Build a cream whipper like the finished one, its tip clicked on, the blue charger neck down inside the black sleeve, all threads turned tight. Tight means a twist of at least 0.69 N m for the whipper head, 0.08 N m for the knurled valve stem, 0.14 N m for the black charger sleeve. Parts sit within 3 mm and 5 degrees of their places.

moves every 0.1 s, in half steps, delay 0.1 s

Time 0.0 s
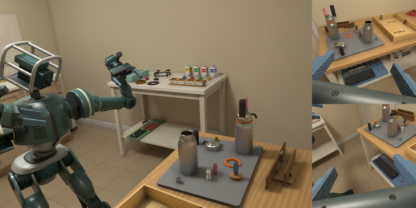C519 R390585470578542547552500414110e313627431 L461583576554540426416522450110e443629645

hold
R500498500 L500496500
R500490500e500490500 L500490500e500490500
R500478500e500478500 L500480500e500480498
R500468500e498468500 L500468500e500470498
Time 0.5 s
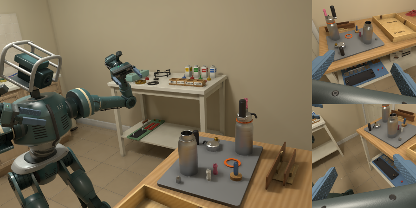C519 R390583470577542547552500414110e313626431 L461581576554540426416522450110e443628645

R500460500e500460500 L500460500e500460500
R500452500e502454498 L500452500e500452502
R500448500e506450498 L500448500e500446506
R500456500e504458500 L500456500e500454504
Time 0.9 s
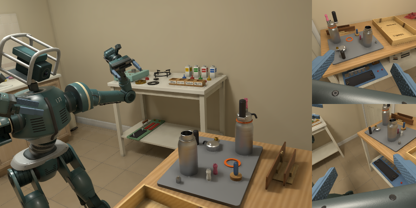C519 R390573470578542547552500414110e313617431 L461571576554540426416522450110e443619645

R500466500e500466500 L500466500e500466500
R500468500e498468500 L500468500e500468498
R500466500e498466500 L500466500e500468498
R500460500e500462500 L500462500e500462500
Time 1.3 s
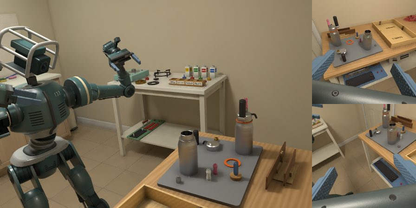C519 R390565470577542547552500414110e314608431 L461563576554540426416522450110e443610646

R500462500e500462500 L500462500e500462500
R500464500e498462500 L500462500e500464500
R500462500e500462500 L500462500e500462500
R500462500e500462500 L500462500e500462500
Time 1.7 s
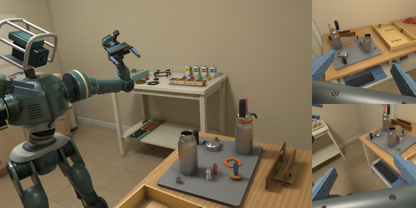C519 R390556470577542547552500414110e314600431 L461555576554540426416522450110e443602646

R500464500e500464500 L500464500e500464500
R500466500e498466500 L500466500e500466498
R500460500e500460500 L500462500e500462500
R500458500e500460500 L500460500e500460500
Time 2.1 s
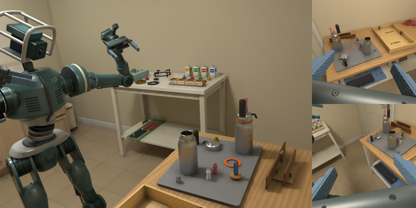C519 R390548470577542547552500414110e314592431 L461546576554540426416522450110e443593645

R500460500e500460500 L500460500e500460500
R500462500e500462500 L500460500e500460500
R500464500e498464500 L500464500e500464500
R500464500e500464500 L500464500e500464500
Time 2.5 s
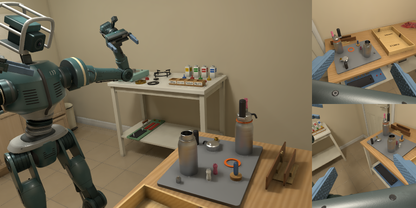C519 R390539470578542547552500414110e314583431 L461538576554540426416522450110e443584646

R500464500e500464500 L500464500e500466500
R500470500e496470502 L500470500e500472496
R500482500e494478502 L500482500e500484494
R500494500 L500492500
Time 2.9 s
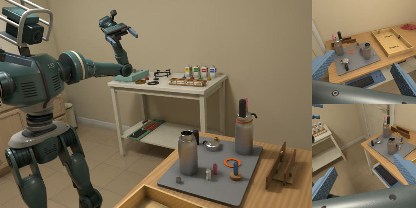C519 R389532470578542547552500414110e313575431 L461531576554540426416522450110e443577645

hold
R500498500
hold
hold
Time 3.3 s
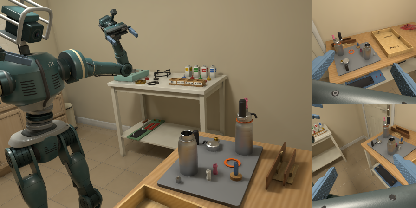C519 R390532470578542547552500414110e313574431 L461530576554540426416522450110e443576645

hold
L500500500 B504503502
B513508504
B523514508
B532519511
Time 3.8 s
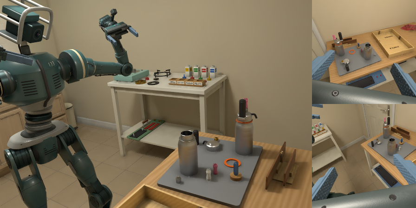C519 R391532470577542547552500415110e316574431 L462530576554540426416522450110e445576645

B539525514
B545529516
B550532518
B553533518
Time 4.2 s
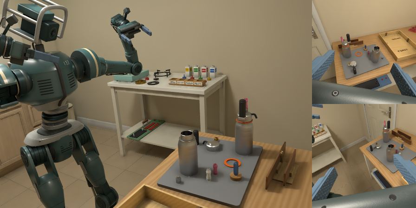C519 R415532469575542551556500417110e341574427 L482530579558540429418522446110e461576646

B555535519
B554534519
B552533519
B548531517
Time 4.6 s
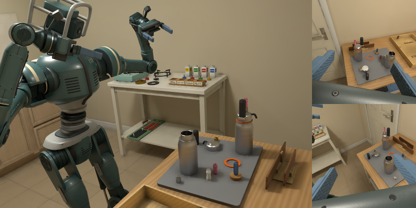C519 R449532469572542555560500420110e377574423 L509530583561540432422522442110e484576649

B543527515
B537523513
B529518511
B520512507
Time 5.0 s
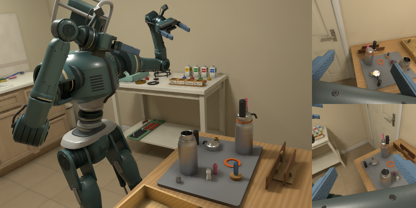C519 R476532471569542558564500423110e406574422 L531530587565540435424522438110e502576653

B510506504
hold
hold
hold
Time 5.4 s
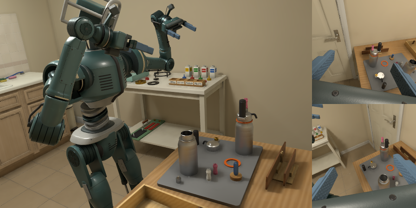C519 R484532472568542559565500424110e415574422 L537530589565540436425522437110e507576654

hold
hold
hold
hold
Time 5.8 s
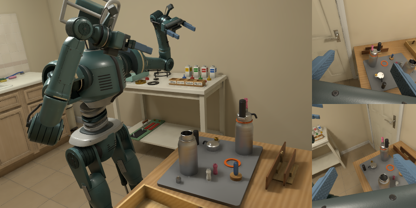C519 R483532472569542559565500424110e414574422 L536530589566540436425522437110e507576654

hold
Le512504490
Le522508482
Le520504482
Le520504482
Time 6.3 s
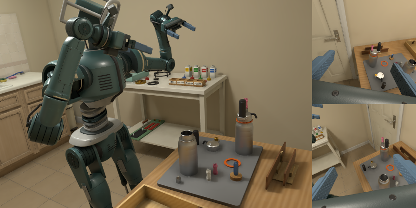C519 R483532472569542559565500424110e414574422 L536530589566540436425522437110e509577652

R500502500500500500490 L500504498500500500480
R502512502500502500500 L506516488500500502500
R502524502500504498500 L512528476502498504500
R504538502500506498500 L527538462502498506500e492514502
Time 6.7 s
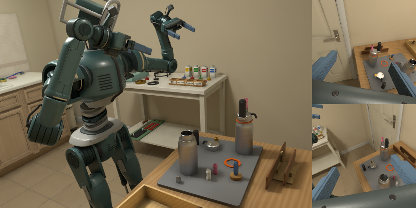C519 R483532472569542559565500424101e414575422 L536531588566540436425522437101e512579649

R506548504502508498500 L545546447502498508500e490510504
R508562506502512496500 L557556437504496512500e494502506
R510574506502514496500 L559564429504496512500e494490508
R512580502502514496500 L553570423504496510500e496480512
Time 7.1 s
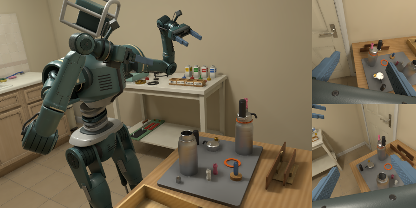C519 R485544473574540554560499420100e406583423 L545542577564546438425518436090e511580649

R516578498502516494500 L545572423502496510500
R518562494502512496500 L529560437502496508500
R518542490500508498500 L517546456e490438518
R516534490500508498500 L511538464500498504500e494446514
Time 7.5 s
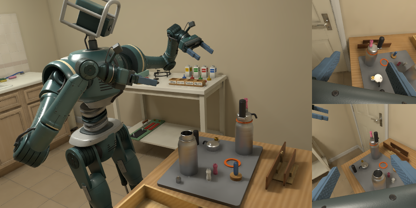C519 R488560473580537547551499414100e396594427 L554557561562553442426514435090e510573653

R516536490500508498500 L511540466500498504500e516492488
R522548488502508496500 L509554456502498506500e541548455
R528564486502510496500 L507578438504498510500e553578429
R530578487502514496500 L499594428504496510500
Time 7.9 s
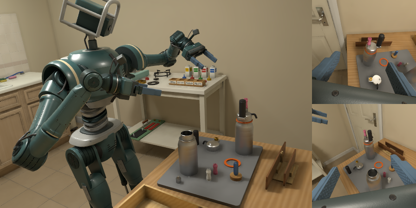C519 R492568471584535542546498411100e393599431 L556567553560556443426512434090e513571650

R524582492502514496500 L487598430504494510500
R518584500502512496500 L481600434504494510500
R514584504500512494500 L485600434504496512500
R508584510502514494500 L497598432504496512500
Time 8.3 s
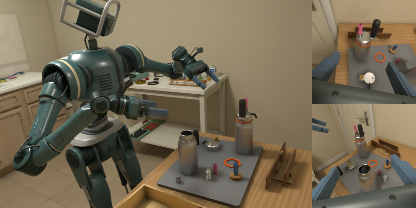C519 R497586469588531535537498407100e386609439 L554588537558562446427509432090e521588634

R502584518502514496500 L509594428506494512500
R496580524502514496500 L517592426506494512500
R492578528502514494500 L521590426504496512500
R489576530502516492500 L523590428504496512500e499530432
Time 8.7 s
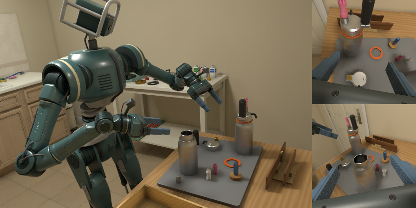C519 R498604473593527526527498404100e379619452 L555609521554569451429505429090e522601617

R487576534504518492500 L523592426504494512500e501522430
R498572526504518494500 L525590428504494510500
R514570516502516494500 L525590432504494510500
R524562510502512494500 L525586440502494510500
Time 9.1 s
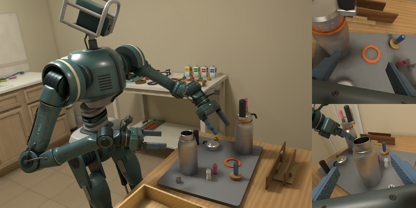C519 R496621479597521514514499401100e371626473 L560629504550575456432502427090e522606601

R526548506502508496500 L523576450502496508500
R526532502e522516528 L519560466502498504500
R522524502500502500500 L518548480500498502500
R514514502 L514530492
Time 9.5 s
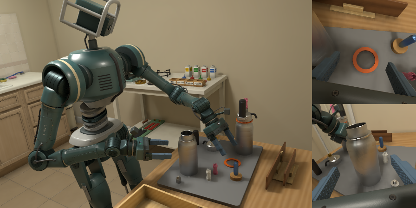C519 R502631481598517507508500400100e374630483 L564646493547579460434501425090e519609588

hold
hold
hold
L500500502500500502500
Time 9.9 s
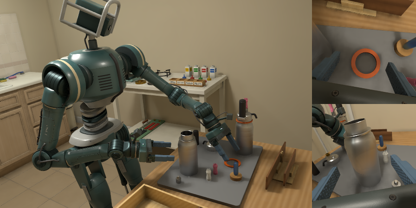C519 R504633481598518507507500400100e376631484 L566649492547579459434500425090e518610586

R504500500 L500504500
R518502502 L502516490
R534502505 L500528480
R546506507 L504530482
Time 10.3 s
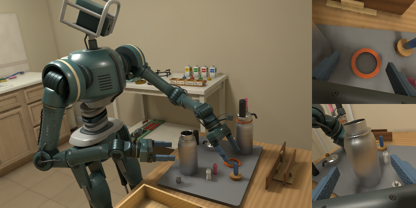C519 R505633481598517507507500400100e378632484 L566651491546579460434500425090e518610585

R552508507 L506526490500498500500
R554510505 L504514494
R550512505
R542510503
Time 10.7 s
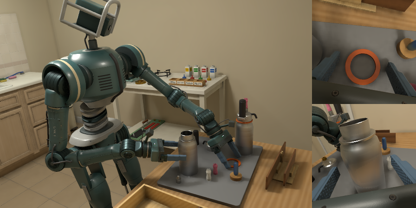C519 R516635482598518507507500400100e389635487 L567656488546579460435500424090e517611581

R532508501
R516504502
R504502500
hold
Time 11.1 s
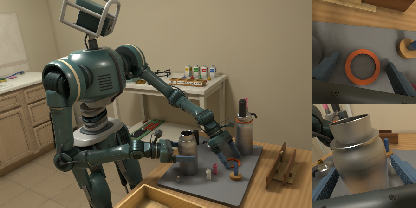C519 R523637483598518507507500400100e396636487 L567656488546579460435500424090e517611581

hold
R500500500502500500460 L500502500500500502460
R500500500502500500460 L500502500500500502460
R500500500500500500460 L500502500500500500460
R500500500500500500460 L498500498500500500460
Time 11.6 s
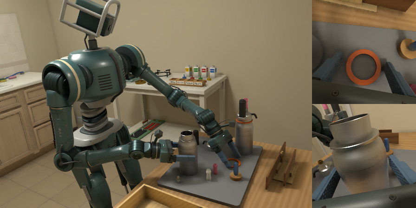C519 R523637483598518507507501400088e396636487 L567656488546579460435500424078e517611581

R500500500500500500460 L498500498500502500460
R500500500500500500490 L500500498500502500490
R500500500500500500490 L500498500498500500490
R500500500500500500490 L500488500498500500490
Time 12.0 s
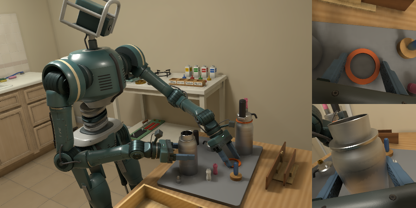C519 R523637483598518507507500400076e396636487 L567656488546579460434500425064e517611581

L500480500500500500500
Re498498490 L502484500
Re496498480
R500498500e498498480 L500494500
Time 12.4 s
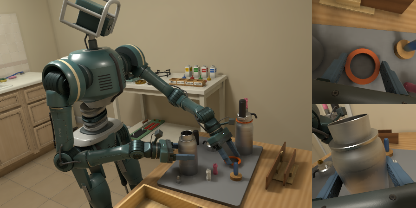C519 R523637483598518507507500400075e396636486 L567653488546579460434500425064e518610582

R498490508e498500504 L494474504500502500500
R496484516e501504532 L486448506500506500500
R496484524e499504540 L470424507500516502500
R495490532e497504538 L454406505502524502500
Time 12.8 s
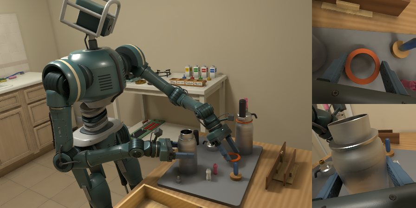C519 R523636484598518507507500400075e395636487 L565647489545579459433500426064e519609584

R495496534e495502536 L444398501502528502500
R495500532e495500532 L438396499502530502500
R496504524e494500516 L432398499500530502500
R498508516500500498500e494500502 L424404499500530502500
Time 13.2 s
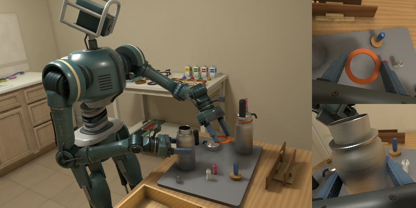C519 R522635491598518507507500400075e395636495 L554626490535580452420500441064e524603588

R498510508e496500498 L412422502500530500500
R498508502e498500498 L400440502498530500500
Re500500498 L398468504498528500500
L406492504498524500500
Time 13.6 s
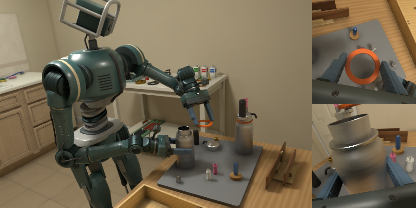C519 R522637494598517507507500400075e394636495 L535609490524580445408500460064e527599588

L428510503498514500500
L454516503500506500500
L478510500
hold
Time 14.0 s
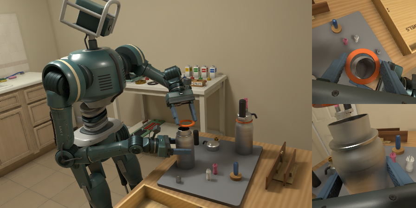C519 R522637494598517507507500400075e394636495 L519609491518579441404500471064e525602588

hold
hold
L498500500
L496502500
L496506500
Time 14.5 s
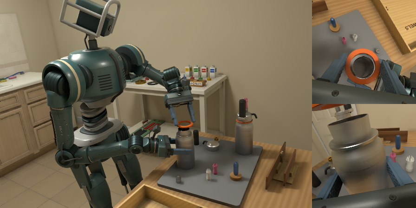C519 R522637494598517507507500400075e394636495 L518609491517579441404499471064e525602588

L496508498
L498508500500500498500
L498510500
L498510500
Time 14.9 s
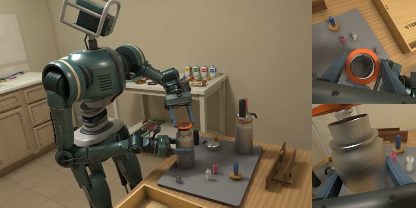C519 R522637494598517507507500400075e394636495 L517611491518579442404500471064e524603588

L500510500
L500512500
L500512500
L500512500
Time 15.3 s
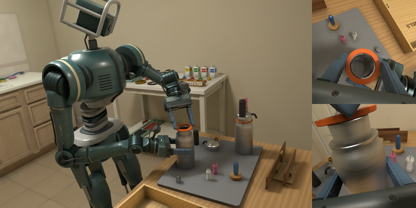C519 R522637494598517507507500400075e394636495 L517613491518579441404500471064e524604589

L500512500
L500512500
L500510500
L500510500
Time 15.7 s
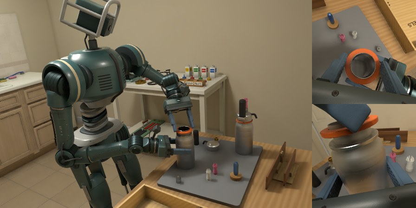C519 R522637494598517507507500400075e394636495 L517616491518579441404500471064e523605590

L502512500
L502512500
L500510500
hold
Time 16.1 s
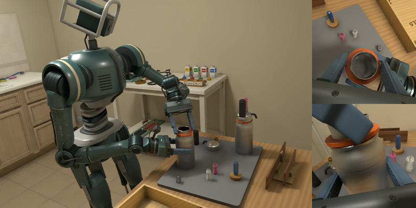C519 R522637494598517507507500400075e394636495 L517618491518579441404500471064e522606590

L498500500
hold
hold
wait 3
L500500500500500500519
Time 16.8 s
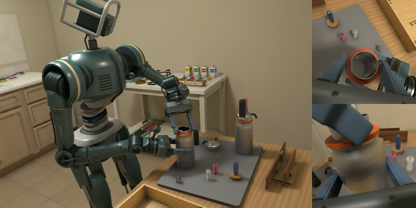C519 R522637494598517507507500400075e394636495 L517618491518579441404500471064e522606591

hold
hold
hold
hold
